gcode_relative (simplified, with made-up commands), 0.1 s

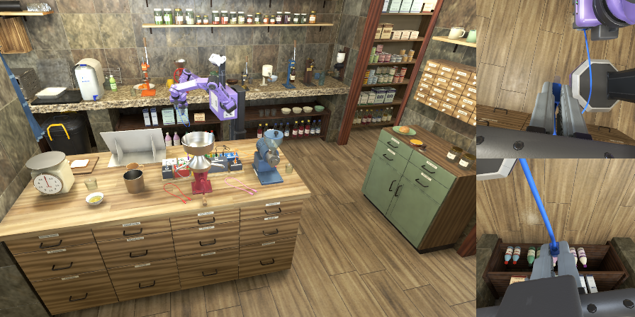R 406 -138 115, 2 -27 -96, 100 8 0, 11. L 483 25 245, -7 -45 -89, -99 15 0, 11. Base. Camera 868 2314 1128, -34 -78 -53, -92 39 1

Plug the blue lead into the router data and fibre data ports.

T1 G91 G1 X0.0 Y0.0 Z0.0 A0.0 B0.0 C0.0 S0.1
T2 G91 G1 X0.0 Y0.0 Z0.0 A0.0 B0.0 C0.0 S0.0
M100 (base) 19.5 -0.1 -0.8
